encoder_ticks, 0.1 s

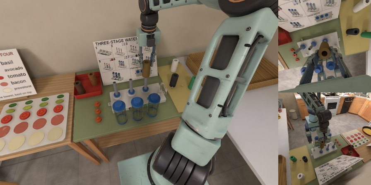R joints 49 33 57 95 -29 68 16, 519 -71 267, 0 0 -100, -1 -100 0, 44. Torso joints 385. Base. Head -15 52. Camera -8 115 715, 60 -16 -78, -26 -96 0
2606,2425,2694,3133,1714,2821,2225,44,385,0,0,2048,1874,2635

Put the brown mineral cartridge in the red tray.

2559,2421,2702,3087,1724,2866,2224,33,385,0,0,2048,1875,2634
